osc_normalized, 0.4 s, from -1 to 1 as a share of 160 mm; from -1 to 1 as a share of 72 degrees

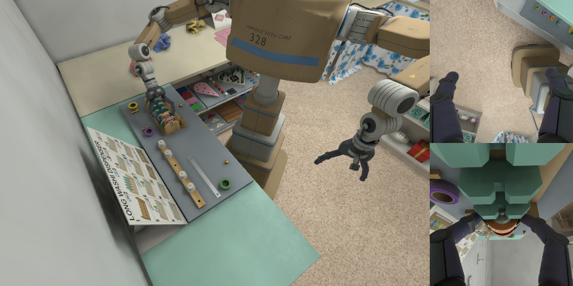R 361 -392 881, 33 55 -77, -83 55 4, 57, tips 0 -37 146, 0 36 146. L 405 370 1009, 0 0 -100, 0 -100 0, 126, tips 0 75 146, 0 -74 147. Base. Camera 948 159 1675, -55 -26 -80, -44 90 0

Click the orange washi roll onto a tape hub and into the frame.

[0.060, 0.055, 0.077, 0.105, 0.113, -0.209, 0.09, 0.000, 0.000, 0.000, 0.000, 0.000, 0.000, 0.000, 0.000, 0.000, 0.000, 0.000, 0.000, -1.00, 0.000, 0.000, 0.000, 0.000, 0.000, 0.000, 0.000, 0.000, 0.000]
